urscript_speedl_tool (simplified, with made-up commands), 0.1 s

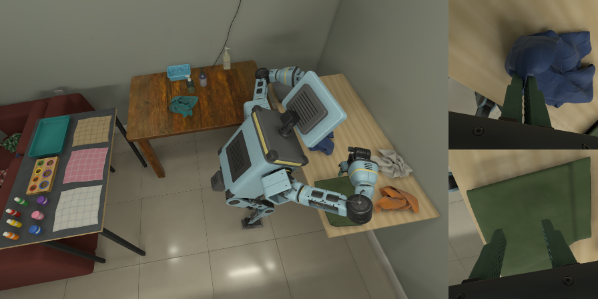R 642 1222 624, 1 100 1, 99 -1 16, 44. L 545 1218 1170, 21 96 -16, 63 -27 -73, 5. Base. Camera 2207, -3 83 55, 100 4 0

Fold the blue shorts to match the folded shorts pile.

right: speedl(in_tool([0.000, 0.000, 0.000, 0.00, 0.00, 0.00]), a=5)
right: rq_move(152)
left: speedl(in_tool([0.020, -0.099, 0.046, 0.22, -0.04, -0.01]), a=5)
left: rq_move(255)
set_base([0.000, 0.000, 0.00])
